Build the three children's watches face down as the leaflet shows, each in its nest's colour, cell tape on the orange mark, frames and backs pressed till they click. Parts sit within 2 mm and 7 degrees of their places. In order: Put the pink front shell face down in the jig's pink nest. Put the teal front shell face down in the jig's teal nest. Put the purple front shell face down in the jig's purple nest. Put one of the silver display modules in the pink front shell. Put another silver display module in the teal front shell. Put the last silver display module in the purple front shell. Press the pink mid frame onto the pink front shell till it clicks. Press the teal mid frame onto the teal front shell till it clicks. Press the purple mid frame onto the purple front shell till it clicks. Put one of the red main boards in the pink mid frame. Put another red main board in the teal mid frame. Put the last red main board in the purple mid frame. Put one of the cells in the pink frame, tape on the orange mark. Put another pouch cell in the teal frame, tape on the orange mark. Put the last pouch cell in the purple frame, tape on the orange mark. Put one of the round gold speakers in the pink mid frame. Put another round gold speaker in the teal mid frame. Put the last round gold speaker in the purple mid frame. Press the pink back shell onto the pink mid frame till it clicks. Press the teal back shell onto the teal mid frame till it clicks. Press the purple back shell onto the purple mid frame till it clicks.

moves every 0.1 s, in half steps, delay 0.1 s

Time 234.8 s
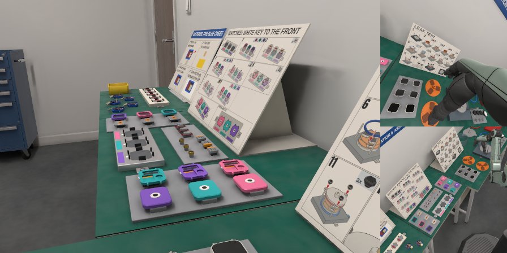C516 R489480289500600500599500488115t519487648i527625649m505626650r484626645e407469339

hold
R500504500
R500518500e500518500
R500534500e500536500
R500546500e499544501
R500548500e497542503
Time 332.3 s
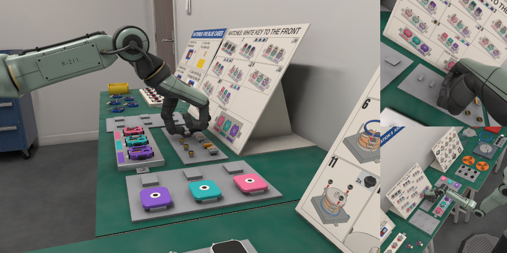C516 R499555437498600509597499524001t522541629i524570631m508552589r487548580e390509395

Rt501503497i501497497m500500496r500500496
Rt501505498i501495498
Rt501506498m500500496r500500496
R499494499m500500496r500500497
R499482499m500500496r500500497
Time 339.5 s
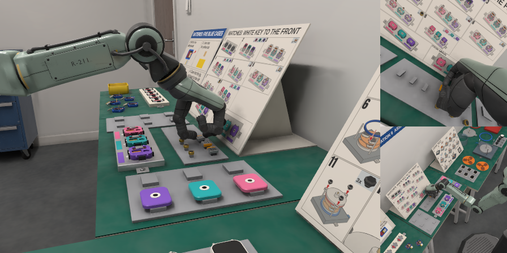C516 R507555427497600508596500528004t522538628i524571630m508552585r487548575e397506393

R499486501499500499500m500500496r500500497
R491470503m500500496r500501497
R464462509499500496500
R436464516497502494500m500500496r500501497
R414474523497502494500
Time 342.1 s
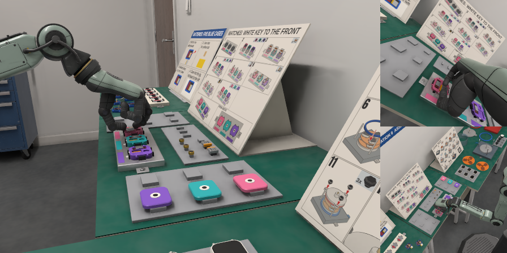C516 R464552439506600505597493525005t522539628i524572631m508554575r486552567e358514385

R500502500505500511500
R499500501501500504500
R499500501
hold
Rt501504499i501494498
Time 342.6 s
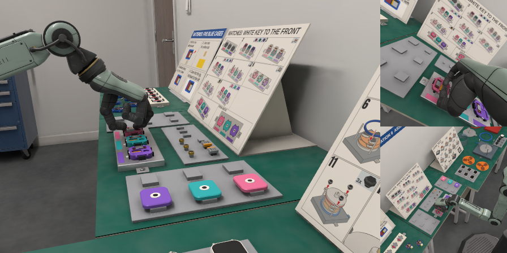C516 R464552439500600508597499525005t522539628i524572631m508554575r486552567e360514386

R499502501t500501499i500498499
Rt500499500i500501500
hold
R500498500t500498500i500501500
R503486497i500502500
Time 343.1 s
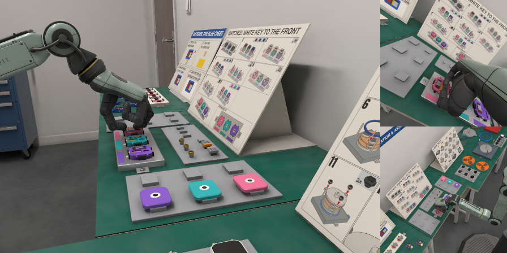C516 R463552439500600507597499525006t522539628i524573631m508554575r486552567e360514386

R512472492t500496500i499504500m500500501r500499501
R533472474t500497501m500499507r500498505
R558476457501498501500t501499501m500497509r501497508
R577482445t500500501i500501499m500498509r501497508
R585488439m500500507r500499506
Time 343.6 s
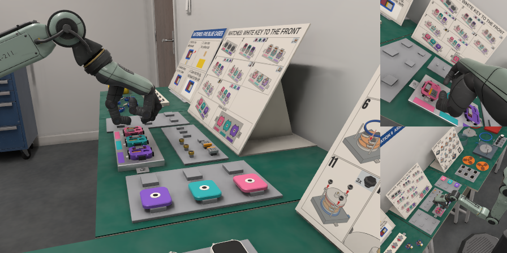C516 R473546432499600508597499526010t522536628i523577631m508552583r486549574e369513389

R587494435m500501505r500500504
R587496435500498500500r500500503
R587498435
R586502436m500500501
R577506442499500499500
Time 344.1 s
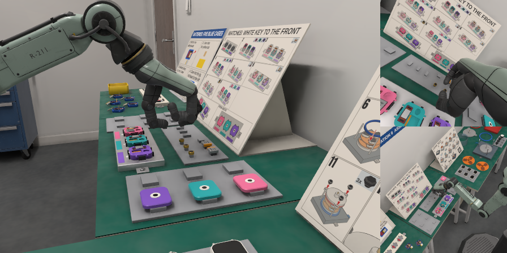C516 R497545414498600509596500527010t522535629i523577630m508552589r487548579e389509388

R567506448
R549508462500500500500
R532510476
R515508489
hold
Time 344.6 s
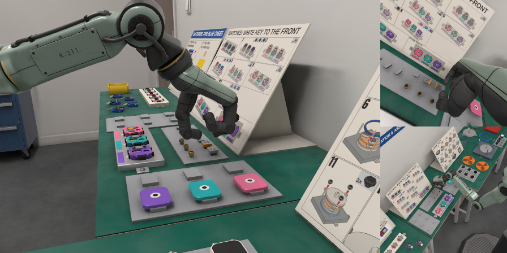C516 R511548403497600509596501528010t522535629i523577630m508552589r487548579e401505385

R499500501
hold
R500502503
R504510510
R508520517499498499500
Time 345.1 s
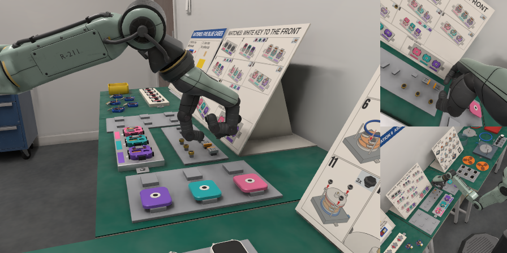C516 R511548403498600509596500527010t522535629i523577630m508552589r487548579e400505386

R508522520
R505522517
R503520509
R501516501
R500512500
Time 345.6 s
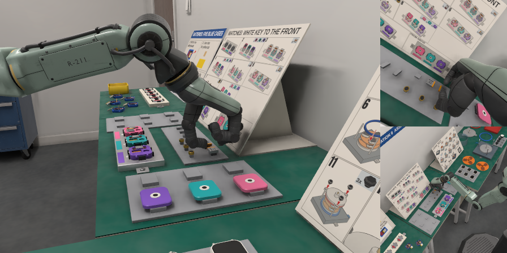C516 R513554407498600508596500528010t522535629i523577630m508552589r487548579e401505387

R500506500
R500502500
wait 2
Rt500501500i500498500
Rt500505500i500495500
hold
